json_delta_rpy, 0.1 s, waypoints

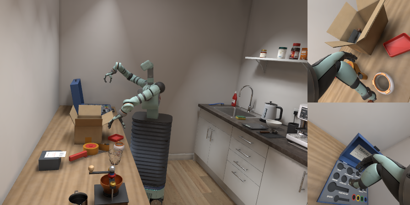R 502 -136 397, 0 0 -100, 100 0 0, 34, tips 12 16 104, 18 62 105, 3 62 105. L 194 618 168, -12 1 -99, -99 2 12, 81, tips 13 17 100, 17 -96 100, 3 -97 101. Base. Camera -175 2176 733, 7 -97 -21, -99 -9 9

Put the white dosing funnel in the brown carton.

{"right": {"position": {"x": 0.0, "y": -0.9, "z": 0.0}, "rotation": {"roll": -0.1, "pitch": 0.0, "yaw": 0.0}, "thumb": {"thumb_x": 0.2, "thumb_y": -0.5, "thumb_z": -0.1}, "index": {"index_x": 0.8, "index_y": -0.5, "index_z": 0.4}, "middle": {"middle_x": 0.0, "middle_y": 0.5, "middle_z": 0.3}}, "left": {"position": {"x": -26.5, "y": 1.4, "z": -68.0}, "rotation": {"roll": -0.3, "pitch": 3.4, "yaw": -3.7}, "thumb": {"thumb_x": -0.2, "thumb_y": 0.0, "thumb_z": 0.0}, "index": {"index_x": -0.1, "index_y": 0.0, "index_z": 0.0}, "middle": {"middle_x": 0.1, "middle_y": 0.4, "middle_z": 0.6}}, "base": {"forward": -0.1, "left": 0.2, "turn_left": 0.0}}
